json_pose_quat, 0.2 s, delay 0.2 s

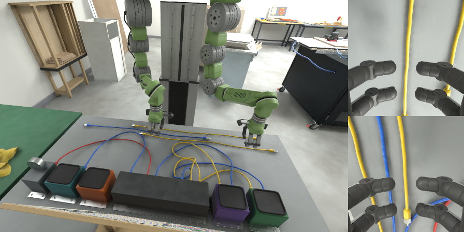R 314 -72 53, -1 -1 -100, 99 -10 -1, 23, tips 19 -20 131, 18 20 131, -18 19 130, -18 -19 131. L 318 415 52, -1 0 -100, -100 1 1, 22, tips 18 19 130, 18 -19 131, -18 -19 131, -18 20 130. Base. Camera 951 91 662, -79 -9 -61, -13 99 3
{"right": {"position": [0.314, -0.072, 0.053], "rotation": [0.000, -0.743, -0.669, 0.006], "gripper": 0.023, "thumb": [0.019, -0.020, 0.131], "index": [0.018, 0.020, 0.131], "middle": [-0.018, 0.019, 0.130], "ring": [-0.018, -0.019, 0.131]}, "left": {"position": [0.318, 0.415, 0.052], "rotation": [0.003, 0.705, -0.710, -0.003], "gripper": 0.022, "thumb": [0.018, 0.019, 0.130], "index": [0.018, -0.019, 0.131], "middle": [-0.018, -0.019, 0.131], "ring": [-0.018, 0.020, 0.130]}, "base": [0.000, 0.000, 0.000]}

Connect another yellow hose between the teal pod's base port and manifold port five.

{"right": {"position": [0.314, -0.073, 0.052], "rotation": [0.001, -0.743, -0.669, 0.005], "thumb": [0.019, -0.019, 0.131], "index": [0.018, 0.019, 0.131], "middle": [-0.018, 0.020, 0.131]}, "left": {"position": [0.318, 0.414, 0.052], "rotation": [0.002, 0.705, -0.710, -0.004], "thumb": [0.018, 0.020, 0.131], "middle": [-0.018, -0.020, 0.131], "ring": [-0.018, 0.020, 0.131]}, "base": [0.004, 0.041, 0.000]}
